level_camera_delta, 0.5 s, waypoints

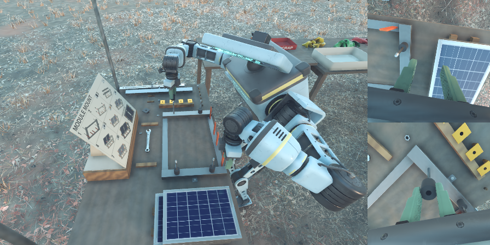R -67 674 953, 0 100 0, 44 0 90, 25. L 164 620 446, -1 100 0, -3 0 -100, 42. Base. Camera 1643, 0 69 73, 100 0 0

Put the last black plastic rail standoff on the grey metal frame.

R500512500499500499476 B500500500
